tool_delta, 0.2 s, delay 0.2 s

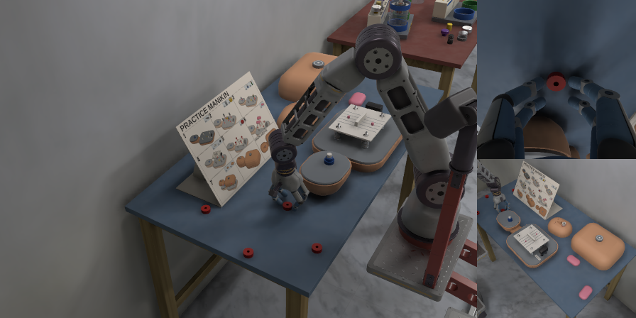R 110 1088 1224, 11 98 17, -83 -1 55, 36, tips 19 -26 146, 18 26 146, -18 27 146, -18 -26 146. Base. Camera 1108, -3 60 80, 100 5 0

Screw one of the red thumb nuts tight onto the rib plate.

R500500500500500500474t500513497i500482496m500483496r500517496 B500500500
